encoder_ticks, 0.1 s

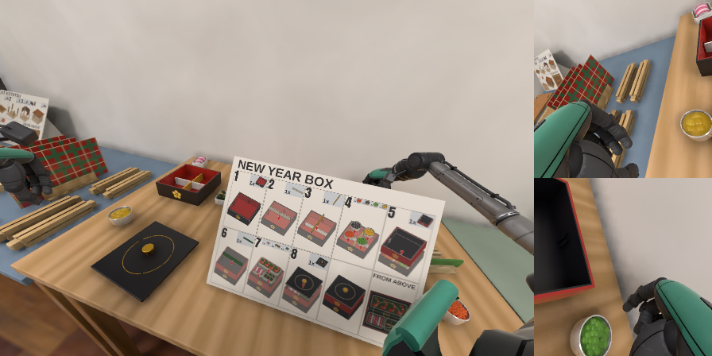R joints 145 106 -122 81 74 -59 -20, 420 -714 77, -5 -27 -96, 99 -13 -1, 49, tips 15 3 125, 15 90 126, 6 44 74, -10 40 66, -22 39 60. L joints 100 46 -77 86 65 -67 37, 673 199 161, 9 -2 -100, -99 10 -9, 18, tips 15 -31 124, 21 -64 126, 4 -63 125, -12 -64 122, -27 -66 109. Torso joints 186. Base. Head -31 21. Camera 169 -48 435, 72 -48 -51, -50 -86 10
3695,3255,663,2967,2891,1372,1818,49,15,3,125,15,90,126,6,44,74,-10,40,66,-22,39,60,3187,2574,1167,3032,2784,1290,2471,18,15,-31,124,21,-64,126,4,-63,125,-12,-64,122,-27,-66,109,186,0,0,2048,1698,2287

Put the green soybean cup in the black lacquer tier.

3693,3256,659,2969,2890,1378,1821,48,15,3,125,15,90,126,6,44,74,-10,40,66,-21,39,60,3188,2574,1167,3032,2784,1290,2471,18,15,-31,124,21,-64,125,4,-63,125,-12,-64,122,-28,-66,109,186,0,0,2048,1699,2287
